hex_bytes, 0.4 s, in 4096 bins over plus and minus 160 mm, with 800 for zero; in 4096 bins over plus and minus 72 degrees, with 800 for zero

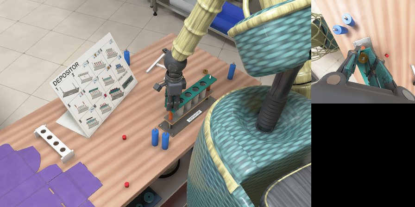R 83 943 906, 0 100 1, -17 -1 99, 24. Base. Camera 1106, 1 72 69, 100 -2 0

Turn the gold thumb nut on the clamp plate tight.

7FD7FE7FE7FD7FE8F6FF8800800800
